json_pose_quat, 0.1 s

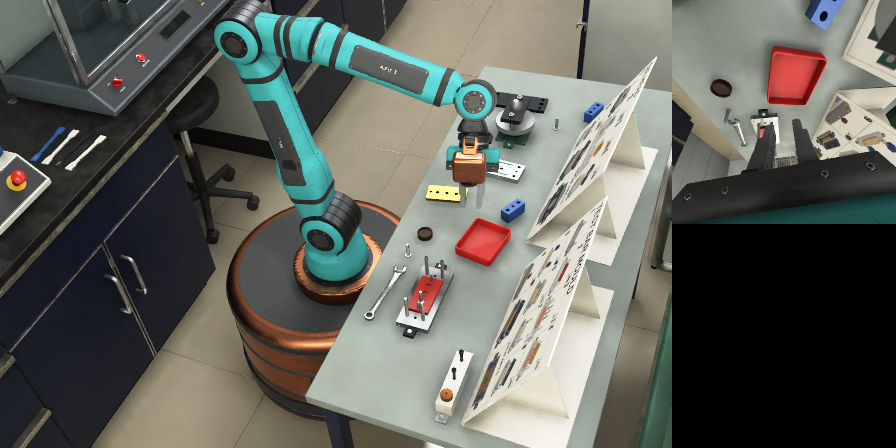R 503 21 124, 24 -46 -86, 89 46 0, 24. Camera 1250 -1071 1370, -53 49 -69, 75 64 -13
{"arm": {"position": [0.503, 0.021, 0.124], "rotation": [0.228, 0.500, 0.824, -0.138], "gripper": 0.024}}

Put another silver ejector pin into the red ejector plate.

{"arm": {"position": [0.495, 0.106, 0.126], "rotation": [0.229, 0.472, 0.842, -0.128]}}
